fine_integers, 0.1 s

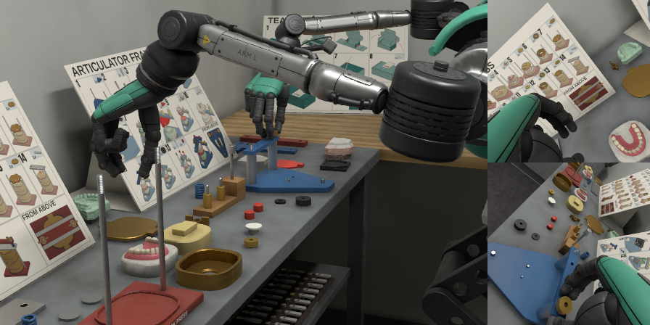R 526 -143 99, 1 -2 -100, 15 99 -1, 29, tips 15 24 125, 24 69 125, 6 69 125, -10 40 66, -21 39 60. L 526 440 174, 0 0 -100, -100 1 0, 28, tips 15 -26 124, 23 -69 125, 6 -68 125, -10 -40 66, -21 -39 59. Base. Camera -33 1378 479, 37 -89 -27, -93 -38 -1
52633,-14277,9923,2291,31192,-247,2946,1506,2445,12453,2367,6880,12502,611,6903,12533,-975,3986,6564,-2096,3909,5976,52602,43966,17427,-22093,22261,-16,2764,1532,-2574,12410,2333,-6857,12513,625,-6818,12525,-971,-4040,6590,-2110,-3866,5949,0,0,0

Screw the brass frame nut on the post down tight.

52690,-14124,9985,-5204,30930,-143,2970,1520,2440,12454,2366,6830,12494,611,6960,12519,-980,3976,6561,-2063,3915,5983,52619,44021,17397,-22098,22268,-22,2828,1454,-2603,12413,2335,-6852,12514,627,-6812,12528,-980,-4034,6506,-2101,-3857,5897,-4,5,1
